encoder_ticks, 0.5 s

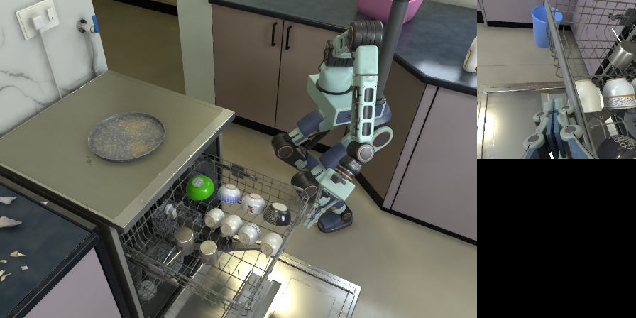R joints -71 49 2 103 75 -37 113, 369 558 518, 69 32 -65, 66 -66 37, 0. Torso joints 168. Camera 814 1288 1539, -21 -71 -67, -96 27 1
1242,2607,2075,3216,2904,1628,3333,0,168

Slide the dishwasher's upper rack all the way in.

1243,2596,2076,3219,2914,1631,3320,0,142
